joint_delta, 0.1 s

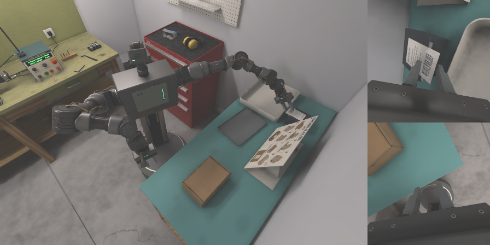R joints 129 24 -119 114 -56 22 1, 499 -141 191, 11 14 -98, 1 -99 -14, 35. L joints -39 99 6 56 -14 20 -165, 480 882 84, 69 25 -68, -64 -24 -73, 34. Torso joints 659. Base. Camera 987 -145 1098, -57 23 -79, 42 91 -3

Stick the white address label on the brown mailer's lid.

R499498500497500501499500 L476505509494512505511467 B500500500
